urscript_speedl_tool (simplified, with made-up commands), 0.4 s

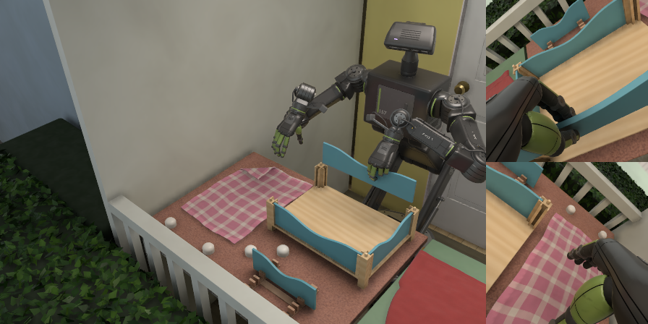R 124 1061 1579, 0 100 0, -72 0 -70, 96, tips 15 -12 123, 21 106 124, 4 106 125, -13 107 122, -28 104 102. L 407 1069 1387, -1 100 10, 65 -7 76, 3, tips 15 -35 125, 24 -53 126, 6 -54 125, -10 -43 56, -22 -42 51. Base. Camera 1281, -4 58 82, 100 6 0

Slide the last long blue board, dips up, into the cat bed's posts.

right: speedl(in_tool([0.000, 0.000, 0.000, 0.00, 0.00, 0.00]), a=5)
right: rq_move(0)
right: set_thumb([0.000, 0.000, 0.000])
right: set_index([0.000, 0.000, 0.000])
right: set_middle([0.000, 0.000, 0.000])
right: set_ring([0.000, 0.000, 0.000])
right: set_little([0.000, 0.000, 0.000])
left: speedl(in_tool([0.000, -0.001, 0.022, 0.05, 0.08, 0.09]), a=5)
left: rq_move(255)
left: set_thumb([0.000, 0.000, 0.000])
left: set_index([0.000, 0.000, 0.000])
left: set_middle([0.000, 0.000, 0.000])
left: set_ring([0.000, 0.000, 0.000])
left: set_little([0.000, 0.000, 0.000])
set_base([0.000, 0.000, 0.000])
